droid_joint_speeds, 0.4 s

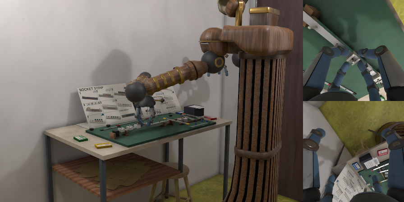R joints 102 116 -95 106 114 -79 -89, 450 -678 318, 0 0 -100, 0 100 0, 195, tips 0 -110 179, 109 0 179, 0 109 179, -109 0 179. L joints 56 72 -96 124 71 -95 53, 547 198 70, 0 0 -100, -97 26 0, 43, tips 0 31 178, 31 0 178, 0 -31 178, -31 0 179. Torso joints 344. Base. Camera -612 1918 573, 53 -83 -17, -84 -54 0

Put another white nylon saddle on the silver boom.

[0.00, 0.00, 0.00, 0.00, 0.00, 0.00, 0.00, 0.00, 0.000, 0.000, 0.000, 0.000, 0.000, 0.000, 0.000, 0.000, 0.000, 0.000, 0.000, 0.000, -0.13, 0.13, 0.21, 0.01, 0.22, -0.10, 0.10, 0.83, 0.000, -0.014, -0.006, -0.027, 0.000, -0.011, 0.000, 0.025, -0.011, 0.027, 0.000, -0.012, -0.002, 0.000, 0.000, 0.000]
